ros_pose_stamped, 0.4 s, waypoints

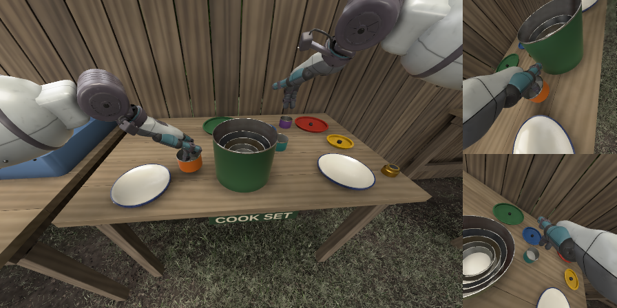R 718 -239 235, 0 0 -100, 100 1 0, 0, tips 73 128 91, 30 115 155, 6 115 154. L 650 166 92, -10 12 -99, -70 70 15, 0, tips 73 -128 91, 30 -102 155, 6 -159 148. Base. Head -4 39. Camera 264 -5 437, 77 -5 -63, -7 -100 0
right_pose: {position: {x: 0.7180, y: -0.2394, z: 0.2347}, orientation: {x: 0.703, y: 0.711, z: -0.001, w: 0.001}}
right_gripper: {position: 0.0000}
right_thumb: {thumb_x: 0.0732, thumb_y: 0.1282, thumb_z: 0.0908}
right_index: {index_x: 0.0302, index_y: 0.1147, index_z: 0.1546}
right_middle: {middle_x: 0.0062, middle_y: 0.1146, middle_z: 0.1542}
left_pose: {position: {x: 0.6495, y: 0.1663, z: 0.0916}, orientation: {x: 0.383, y: -0.921, z: -0.073, w: 0.024}}
left_gripper: {position: 0.0000}
left_thumb: {thumb_x: 0.0732, thumb_y: -0.1281, thumb_z: 0.0911}
left_index: {index_x: 0.0304, index_y: -0.1020, index_z: 0.1547}
left_middle: {middle_x: 0.0059, middle_y: -0.1587, middle_z: 0.1477}
base: {forward: 0.0000, left: 0.0000, turn_left: 0.000}
head: {pan: -0.066, tilt: 0.684}

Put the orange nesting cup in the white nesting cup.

right_pose: {position: {x: 0.7178, y: -0.2396, z: 0.2348}, orientation: {x: 0.703, y: 0.711, z: -0.001, w: 0.001}}
right_thumb: {thumb_x: 0.0732, thumb_y: 0.1288, thumb_z: 0.0911}
left_pose: {position: {x: 0.6489, y: 0.1525, z: 0.1909}, orientation: {x: 0.383, y: -0.921, z: -0.073, w: 0.024}}
left_thumb: {thumb_x: 0.0729, thumb_y: -0.1283, thumb_z: 0.0910}
left_index: {index_x: 0.0307, index_y: -0.0964, index_z: 0.1546}
left_middle: {middle_x: 0.0050, middle_y: -0.1653, middle_z: 0.1446}
base: {forward: -0.0001, left: 0.0000, turn_left: 0.000}
